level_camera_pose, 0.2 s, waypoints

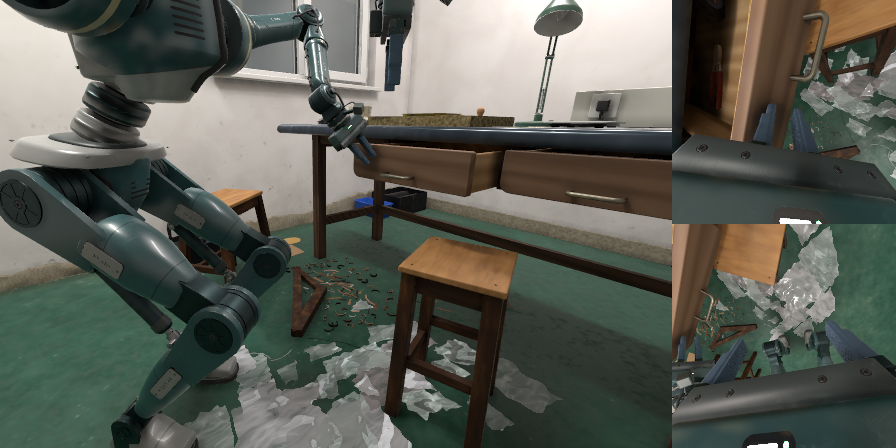R 104 -74 646, 0 100 0, -10 0 -100, 110. L 97 98 951, 65 76 10, -62 60 -50, 23. Camera 768, 0 31 95, 100 -1 0
R526481412500600500490500400110 L524524488565576510438560450023

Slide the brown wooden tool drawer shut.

R526482412500600500490500400110 L531525493565575511438561449024
